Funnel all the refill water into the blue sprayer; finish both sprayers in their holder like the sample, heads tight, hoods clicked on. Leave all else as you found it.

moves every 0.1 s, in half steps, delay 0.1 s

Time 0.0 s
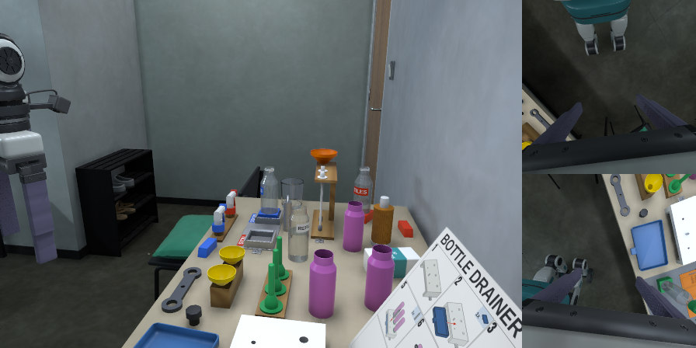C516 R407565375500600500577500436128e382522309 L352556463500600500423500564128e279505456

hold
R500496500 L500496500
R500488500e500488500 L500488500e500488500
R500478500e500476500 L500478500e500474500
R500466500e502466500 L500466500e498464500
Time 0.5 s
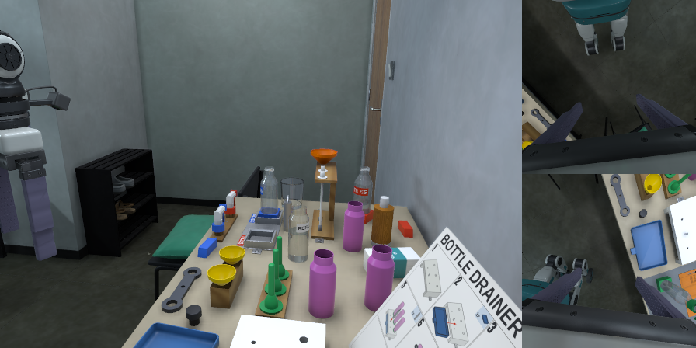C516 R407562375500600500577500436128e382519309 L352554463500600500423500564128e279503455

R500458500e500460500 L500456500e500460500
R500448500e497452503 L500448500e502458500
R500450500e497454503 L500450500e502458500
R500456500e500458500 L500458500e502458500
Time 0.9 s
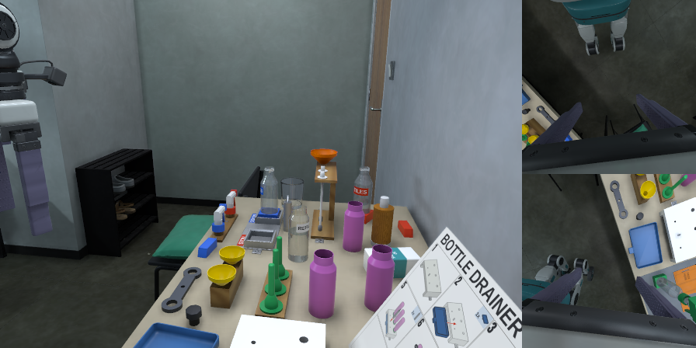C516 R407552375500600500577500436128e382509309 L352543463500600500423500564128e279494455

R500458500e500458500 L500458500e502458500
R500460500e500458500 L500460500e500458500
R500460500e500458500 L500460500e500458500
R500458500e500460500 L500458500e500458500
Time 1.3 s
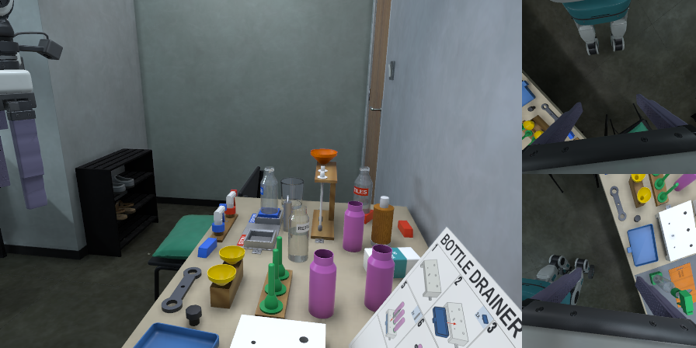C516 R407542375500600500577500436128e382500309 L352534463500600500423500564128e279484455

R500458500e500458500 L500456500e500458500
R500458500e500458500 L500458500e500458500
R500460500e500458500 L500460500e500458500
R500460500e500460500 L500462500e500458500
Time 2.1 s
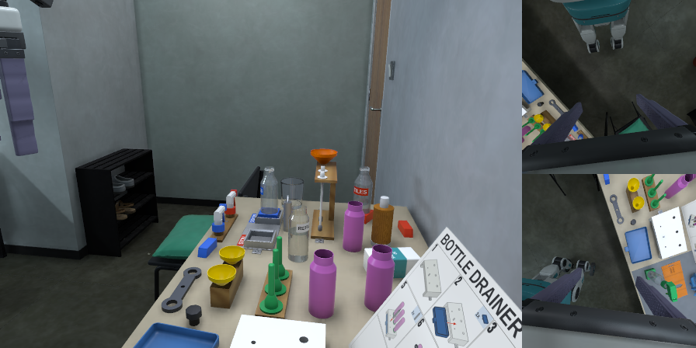C516 R407524375500600500577500436128e382482309 L352516463500600500423500564128e279466455

R500464500e502462500 L500464500e498460500
R500472500e503466497 L500472500e497460503
R500484500e503478497 L500482500e497472503
Le499488502
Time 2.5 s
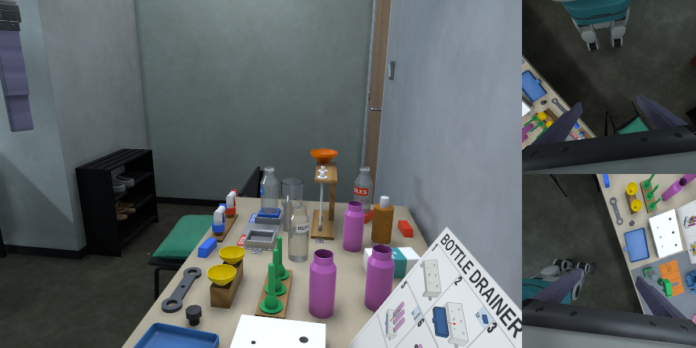C516 R407518375500600500577500436128e382475309 L352510462500600500423500564128e279458456

hold
hold
hold
hold
B504500503
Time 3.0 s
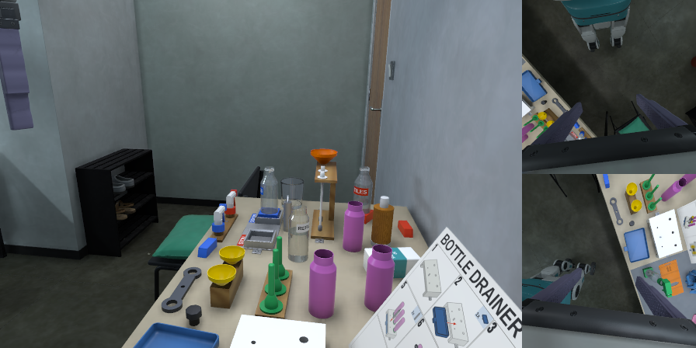C516 R407518375500600500577500436128e382475308 L352510462500600500423500564128e279458456

B512500509
B524500517
B535501525
B545501532
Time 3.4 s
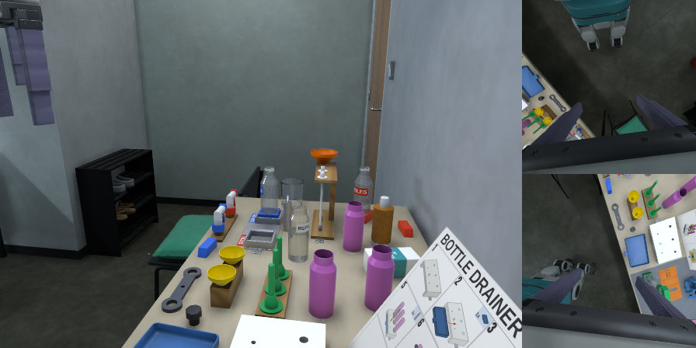C516 R413518388500600500580500440128e391475321 L354509473500600500420500560128e281458463

R501500506 B553502537
L499502504 B559502542
L499502504 B563503545
B565503547
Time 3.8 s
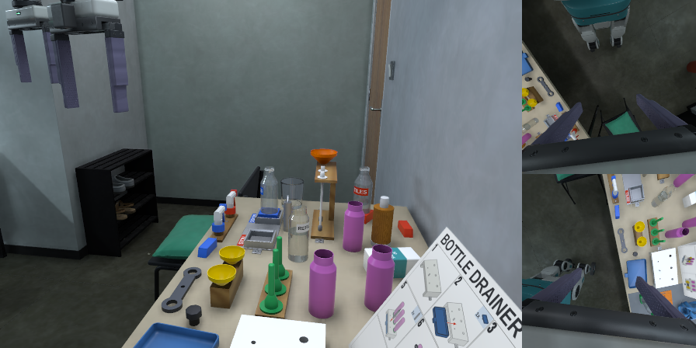C516 R426518425500600500587500451128e412475356 L356510502500600500413500549128e285458483

B565503547
B564503545
B560502542
B554502539
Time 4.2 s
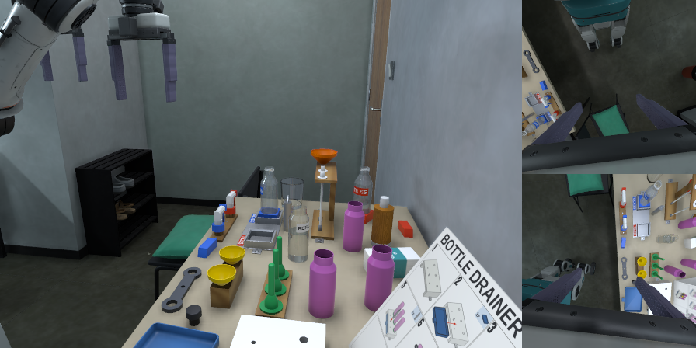C516 R434518468500600500593500463128e430475397 L355510534500600500407500537128e287458505

B546502534
B537501527
L499498496 B526500519
B515500511
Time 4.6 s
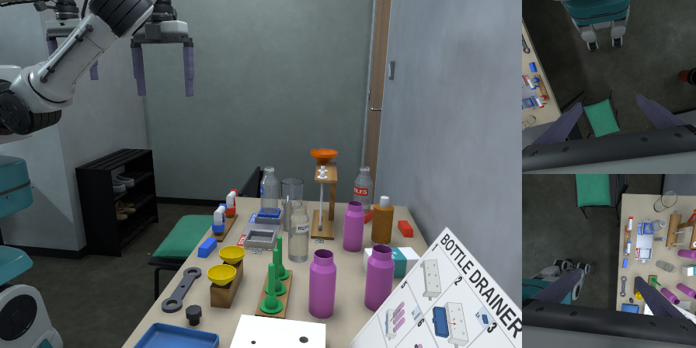C516 R436518495500600500596500471128e439474423 L351510554500600500404500529128e286458519

R500500494 B506500503
B504500495
L501498498 B507500487
B513500479
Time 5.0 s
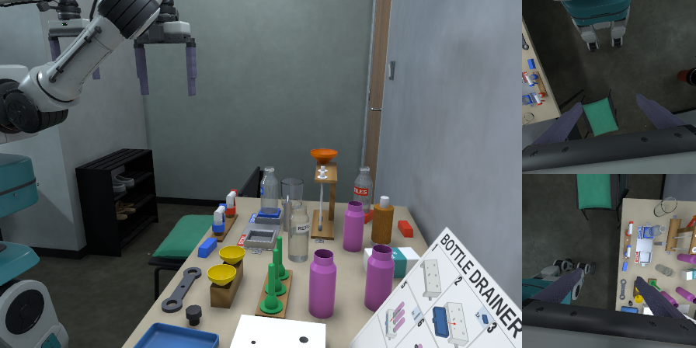C516 R438518495500600500595500469128e439475424 L354509556500600500405500531128e288458522

R502500501 L503502503 B519499470
B524499462
L502500500 B528499455
B532499449
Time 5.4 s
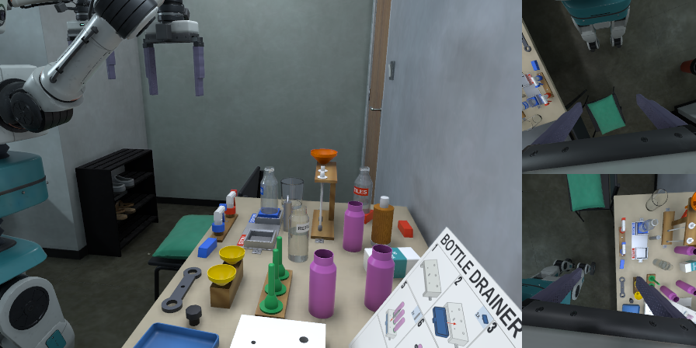C516 R445518491500600500592500460128e439475420 L368510560500600500408500540128e299458534

B536498443
R502502500 B539498437
B542497432
L502500500 B545497427
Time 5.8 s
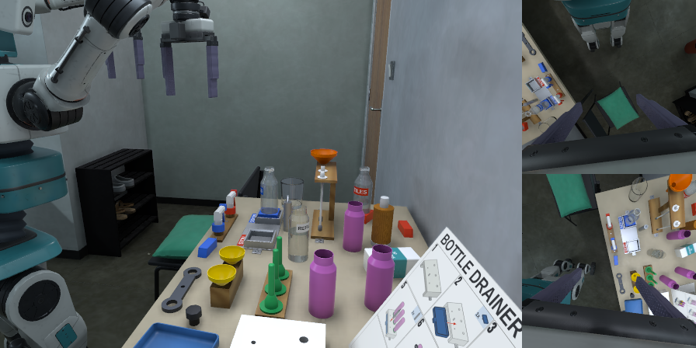C516 R457518482500600500582500443128e438475413 L394510564500600500418500557128e322458551

B547497424
B549497421
B550496419
L501500498 B550496418
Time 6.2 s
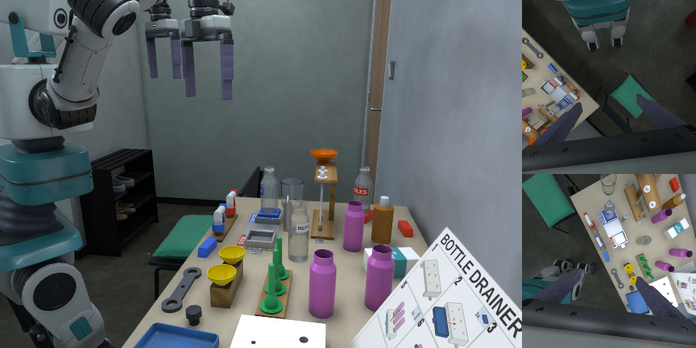C516 R469518468500600500566500425128e434475405 L428510563500600500434500575128e355458567

B550496418
B550496419
B549496420
B548497422
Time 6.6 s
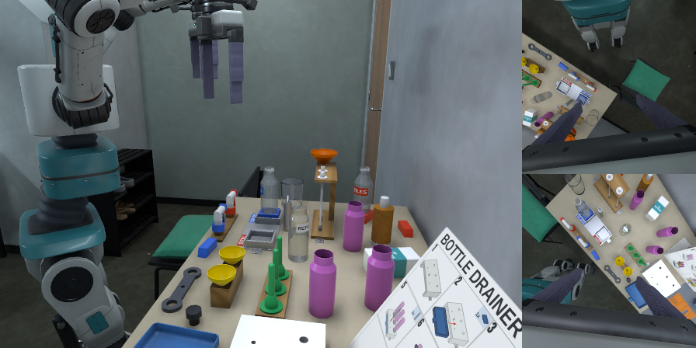C516 R477518450500600500546500411128e428475398 L461510552500600500454500589128e391458574

B546497425
B544497430
B541497434
B537498439
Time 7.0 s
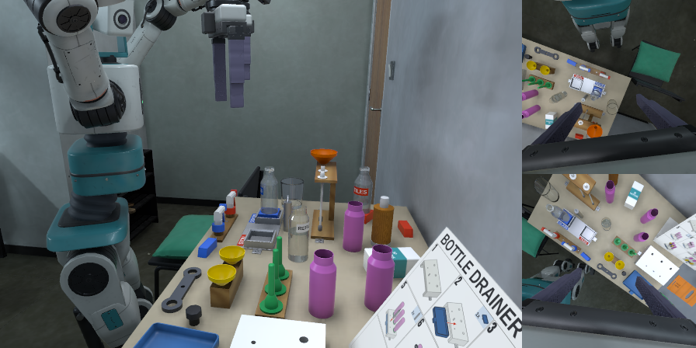C516 R481518433500600500526500403128e422475393 L488510536500600500474500597128e424458573

B533498445
B530499452
B526499459
R500500502 L500500502 B521500466
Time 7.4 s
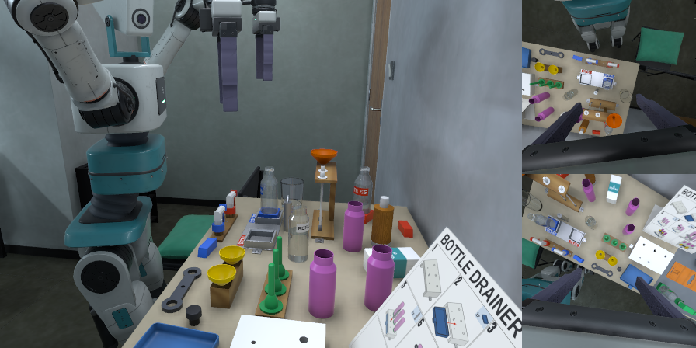C516 R482518421500600500511500401128e417475391 L503510522500600500489500599128e446458568

B516500473
B511500482
B506500490
R500500502 L499500502
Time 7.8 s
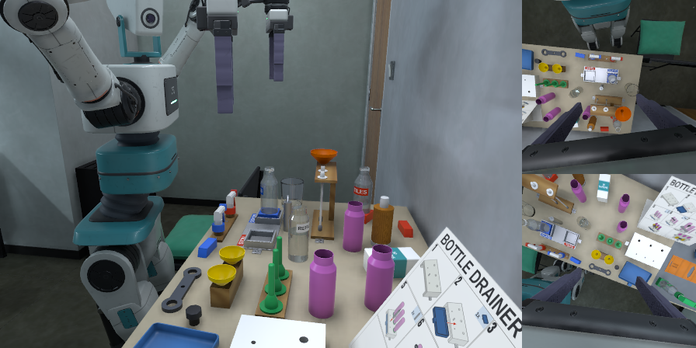C516 R481518416500600500505500400128e415475390 L509510516500600500495500600128e455458566

hold
hold
hold
hold
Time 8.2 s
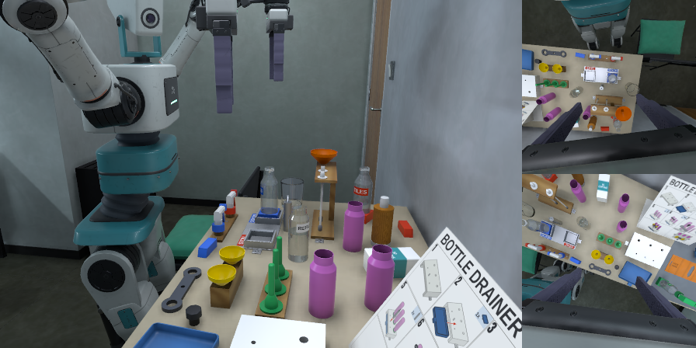C516 R481518417500600500505500400128e415475391 L509510516500600500495500600128e455458566

L498510509500494498460
L497520521497486497460
L497528530490466492460e488488565
L500532531485446489460e487492588
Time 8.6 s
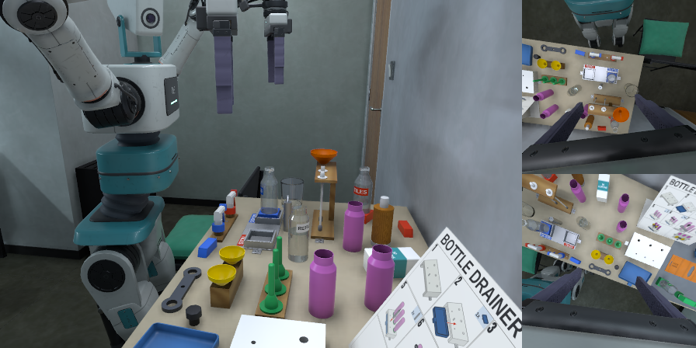C516 R481518417500600500505500400128e415475391 L509514520503600497482504598100e453456574

L499532529481436488476e483496589
L498528525479434489500e478498582
L498528523477434489500e479506582
L500528525473434492500e483514581
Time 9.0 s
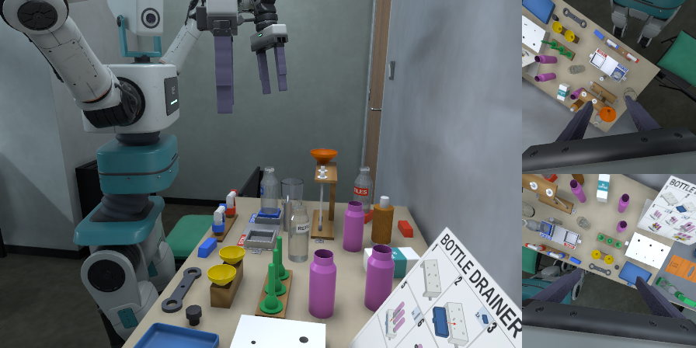C516 R481518417500600500505500400128e415475390 L508521527518597484435524572076e449456593

L501528527470434495500e482520577
L501526527468434498500e479520571
L498526525467436498500e481526571
L498526525465438501500e485534572
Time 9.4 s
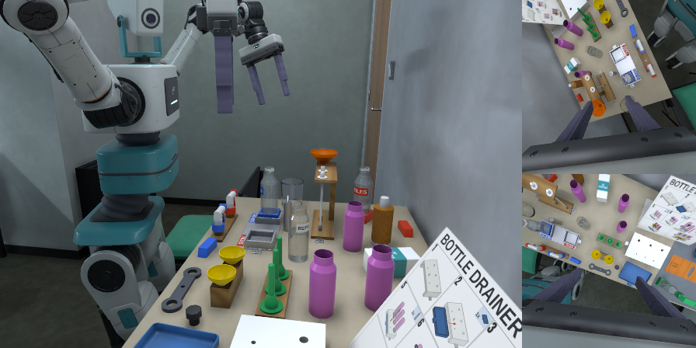C516 R481518417500600500505500400128e415475391 L508526532529592474413537532076e444461609

L500528525464438503500e485540570
L501526527462440504500e479540565
L498526525458442506500e477544564
L498524525457442509500e479550563
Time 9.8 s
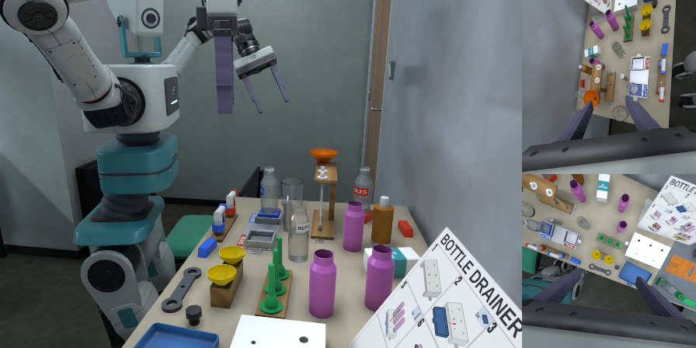C516 R481518417500600500505500400128e415475391 L508532537541584464409536480076e440470624

L499526527455444509500e478558561
L501526527453446510500e477566562
L499528529453448512500e473568556
L497530530456454513500e473576554
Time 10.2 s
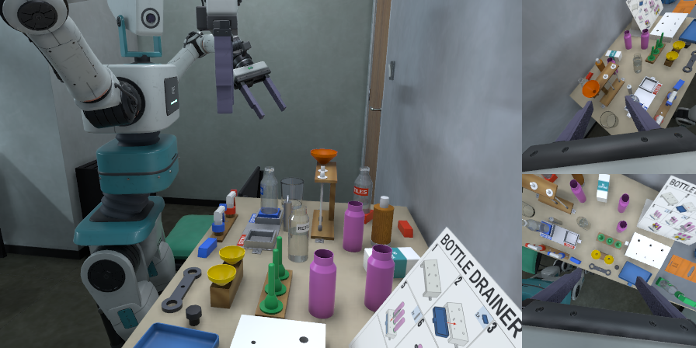C516 R481518417500600500505500400128e415475391 L508538543552573455424514436076e435484638

L497526528469470508500
L498522525483484504500
L499512513
L499506504
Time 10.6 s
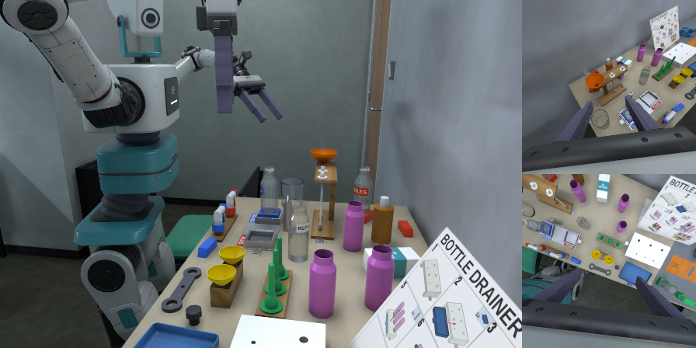C516 R481518417500600500505500400128e415475391 L508542548556568452435500424076e430494644

hold
hold
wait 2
R501498498501504498500
R503498495505510495500
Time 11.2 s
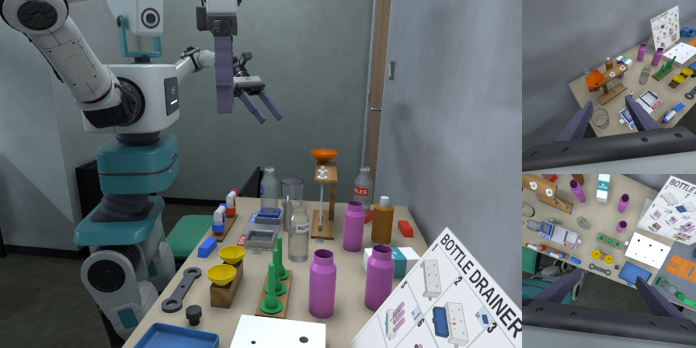C516 R481518417501600500504500400128e415475390 L508542548555568452435500424076e430494644

R502496493507514494500
R504494491508516492500
R505494488512520491500
R505494488514526490500
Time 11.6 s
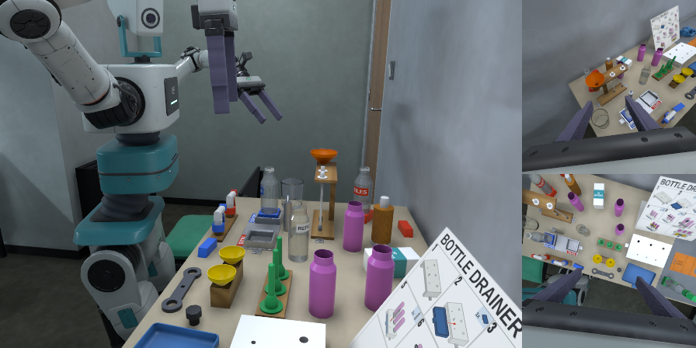C516 R482517414508599508489509401128e412479388 L508542548555568452435500424076e430494644

R507492488515528488500
R510492489519530487500
R514492490524534488500
R516494490528534489500
